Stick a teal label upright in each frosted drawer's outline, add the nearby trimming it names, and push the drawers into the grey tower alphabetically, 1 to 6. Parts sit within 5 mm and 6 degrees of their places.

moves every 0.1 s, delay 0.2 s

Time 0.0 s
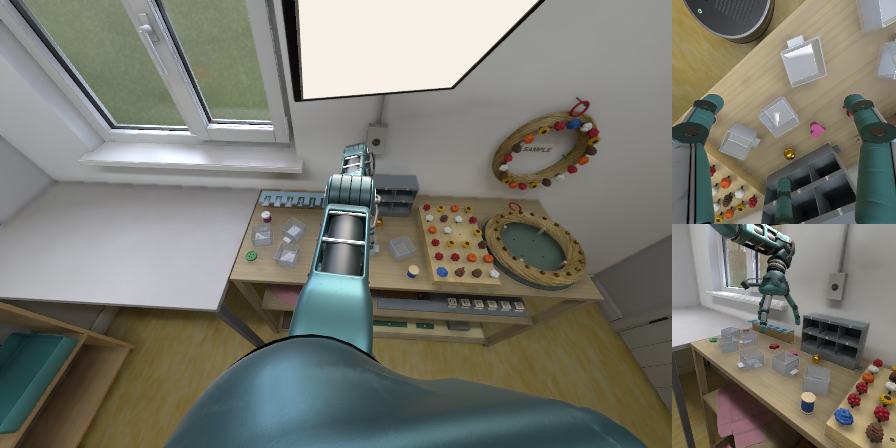C551 R521656376500600500466500594148t500416653i573542653m427542653e507578330

hold
R500505504502500499500t500506500i495497500m505497500
R501512510506500499500t500512500i490494500m510494500
R501518514509500498500t500511500i490494500m510494500e498529495
R502518515510500498500t500509500i491495500m509495500e497542488
R501518512511499498500t500506500i491495500m509495500e496546486
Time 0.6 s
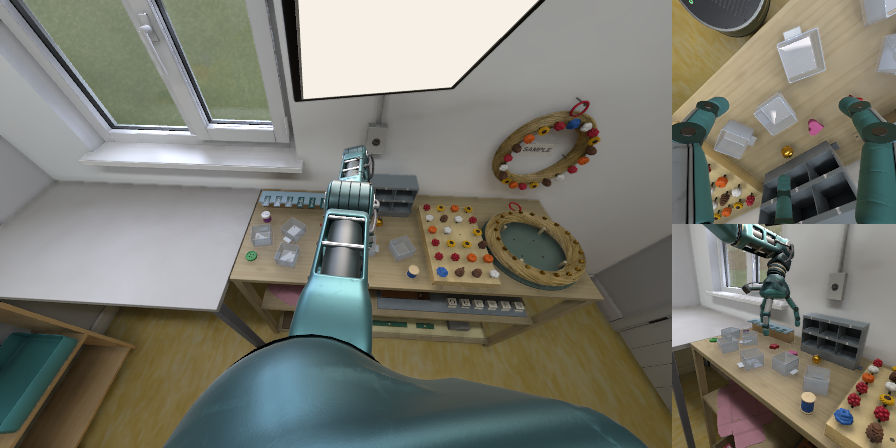C551 R521660380502600508466493594131t500426653i564537653m436537653e507585329

R501517511511499497500t500505500i491495500m509495500e497538485
R500517509513500497500t500505500i491495500m509495500
R499516505515500497500t500507500i491495500m509495500
R499514502516500497500t500508500i491495500m510495500
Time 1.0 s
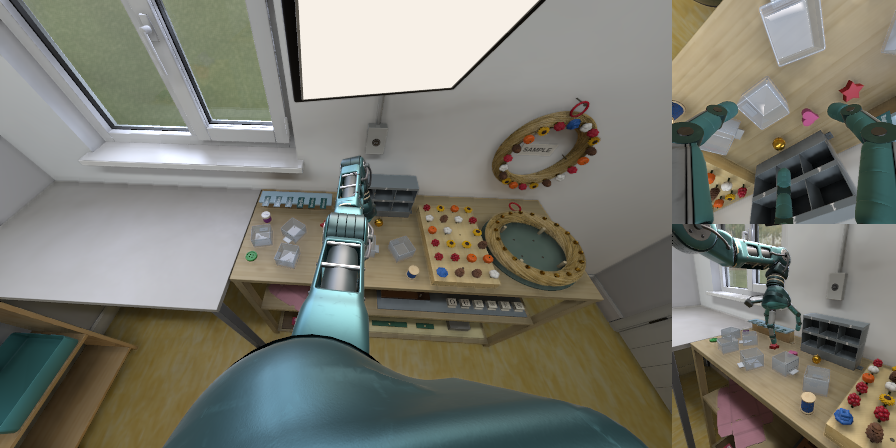C551 R521668385505597524465479591110t500433653i554531653m446531653e505602322

R499513501517500497500t500508500i490494500m510494500
R498508495518500497500t500508500i490494500m510494500
R497501485519500496500t500508500i490494500m510494500
R496495480519500496500t500508500i490494500m510494500
